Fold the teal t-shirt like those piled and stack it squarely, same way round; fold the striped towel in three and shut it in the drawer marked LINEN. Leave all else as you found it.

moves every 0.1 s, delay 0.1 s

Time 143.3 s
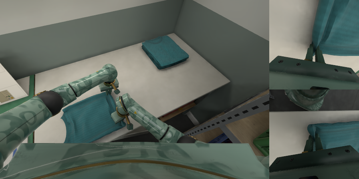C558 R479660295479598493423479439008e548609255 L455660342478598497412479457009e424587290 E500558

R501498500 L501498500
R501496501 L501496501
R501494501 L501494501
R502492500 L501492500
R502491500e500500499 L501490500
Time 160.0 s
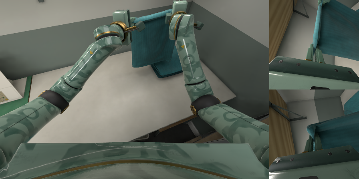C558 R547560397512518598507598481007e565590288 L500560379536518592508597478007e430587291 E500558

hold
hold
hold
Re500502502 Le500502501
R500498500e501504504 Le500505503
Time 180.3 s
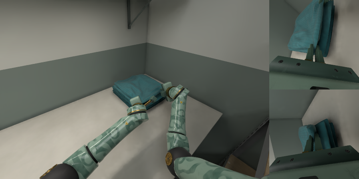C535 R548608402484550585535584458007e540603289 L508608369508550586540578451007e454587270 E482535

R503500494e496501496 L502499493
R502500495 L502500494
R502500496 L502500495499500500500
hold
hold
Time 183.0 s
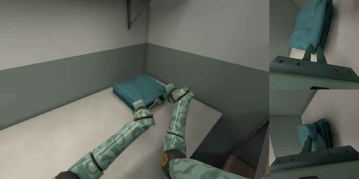C535 R549608398480550584539583460016e535603288 L510608364502550586544577454016e457591267 E482535

hold
hold
R500499499501500500510 L500499500500500500512
R500497499 L500498500
R500496499 L500496500
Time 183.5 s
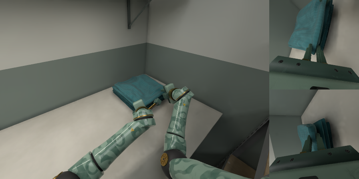C535 R549608398480549585539583461025e535603287 L510608364502550586544577454026e457590267 E482535

R500496500 L500495500
R500495500 L500495499
L500496499
R500498499 L500498499
R501499496 L500499496
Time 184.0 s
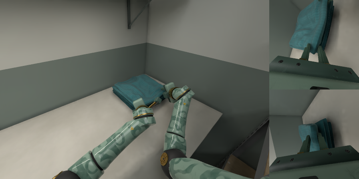C535 R549606398480550585539583460026e535602288 L510606364502550586544577454026e457590267 E482535

R502500492 L499499492
R502499488 L499499488
R503499487 L500500486
R504500485 L500499485e495508494
R504499484 L500499484
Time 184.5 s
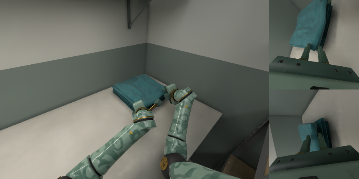C535 R550606392480549585539583461026e535605284 L510606358502550586544577454026e455594264 E482535

R504497484 L500497483
R504496485 L499496484
R502497491 L499497491
R500499497 L500499497
hold
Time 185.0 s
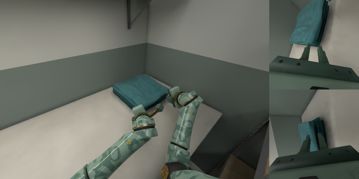C535 R552605386480549585539583461026e535608280 L509605351502550586544577454026e454598261 E482535

hold
hold
R500495499e498494501 L500496500e499496500
R500489499e497487501 L500489500501500500500e499489499
R500482499e498480500 L500483499e499482498
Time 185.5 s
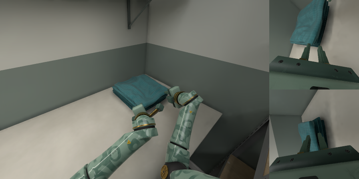C535 R551605386480550585539583461026e534607281 L509604352502550587544578454026e454597262 E482535

R501478499e499476499 L500479498e500477497
R501475499500500501500e499474500 L500474499e501474498
R500474499e499474500 L500474499e501475498
R499477499e500476499 L500478499e501476498
R500479500e500476498 L500480499e501476497
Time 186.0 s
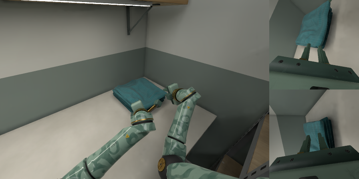C535 R550603390479549585538584461026e532606285 L508602356502550587544578455026e453597265 E482535

R500480500e500476498 L500480500e501476497
R500479499e500476498 L500479500e501476498
R500479499e500476498 L500479499e500476498
R500479500e500476498 L500479499e500476498
R500480500e500476498 L500480500e501476498
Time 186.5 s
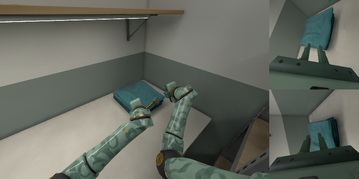C535 R549603395479549585538584461026e531602288 L506603360502550587544578455026e452593268 E482535

R500481499e500477498 L500481500e501477498
R500480499e500477498 L501480499e501477498
R500480499e500477498 L500480499e500477498
R500480500e500476499 L500480500e500477498
R500481500e500477499 L500481500e501478498
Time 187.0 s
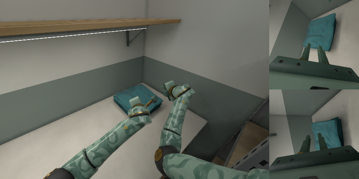C535 R548603398480549585538584461026e530601291 L505603364502550587544578455026e451592270 E482535

R500483500e500478498 L500483500e501478498
R500489499e500480497 L500489499e500480497
R500494499e499487498 L500494499e499488498
hold
R499500500499500499500 L499500500499500500500
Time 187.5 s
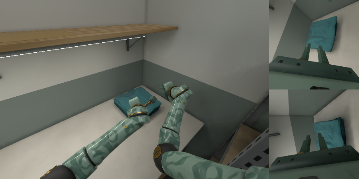C535 R547606400480549584538583460026e529600292 L505606366502550587544578455026e451591271 E482535

hold
hold
hold
E506501
E525502
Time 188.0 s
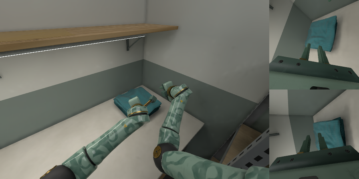C535 R548606400480550584539583460026e529600292 L505606366502550586544577454026e451591271 E482535

E552504
E582506
E610508
E633509
E650510
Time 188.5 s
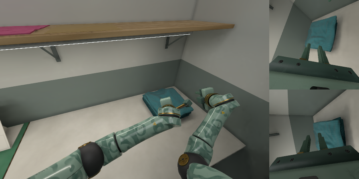C537 R618605362519550584517583447026e554599273 L565605350540550577519577439026e475590289 E508537

E661511
E663512
E657512
E644510
E624509
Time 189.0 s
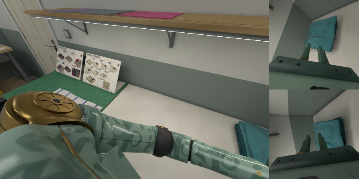C541 R679604239574550545474583450026e570598223 L633604268582550526470577444026e526589290 E554540

E599507
E569505
hold
hold
hold
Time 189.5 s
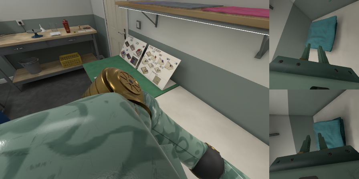C542 R666603161586550509455583466026e561597193 L637603207585550487449577462026e551588273 E580542

hold
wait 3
E497500
E483503
E457507
E426512
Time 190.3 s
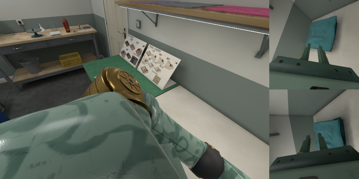C543 R668603167586550512456583465026e562597195 L638603212586550490450577461026e549588275 E578542

E396517
E371521
E353523
E343525
E342525
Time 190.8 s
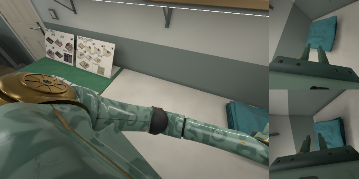C549 R667601294556550566490583445026e569595246 L615600308571550549488577438026e507586296 E536549

E351524
E367521
E391517
E421512
E454507
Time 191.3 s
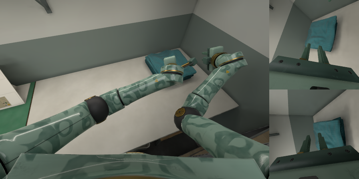C556 R588599388501550586528583451026e543593287 L539598365523550583531577445026e463584286 E496555

hold
hold
hold
hold
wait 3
B497504504
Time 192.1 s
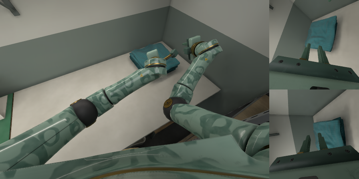C556 R576598394495550586532583454026e539592290 L529598367517550585535577447026e459584284 E492556

B490511511
R498498498501500500500 B483518519
B478525526
B473531532
B469534535
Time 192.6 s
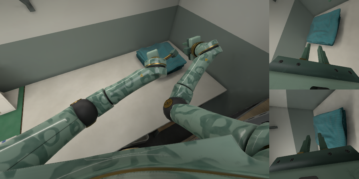C556 R576599394495550587531583454026e537593289 L528598367517550585535577447026e457584281 E492556

B466536537
R500498498 B466536538
B468535537
B470532533
B475527528
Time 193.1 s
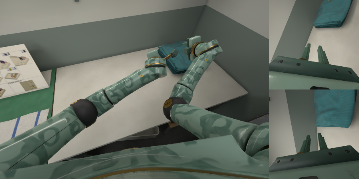C556 R576598394495550587531583454026e539593291 L529598368517550585535577447026e459584284 E492556

B481522522
B487515515
L502501502500500500500 B494507508
B499504506
B502507513
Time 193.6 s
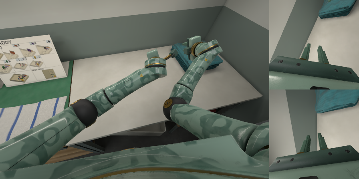C556 R576598394495550587531583454026e539593291 L529598368517550585535577447026e459584284 E492556

B504512524
B506517535
B507523545
B508528553
L499499499 B509532561
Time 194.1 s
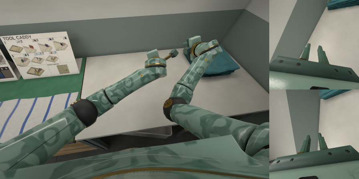C556 R576599394495550587531583454026e539593290 L529598368517550585535577447026e459584284 E492556

B509535568
B509538573
B510539576
B510540578
B510540577
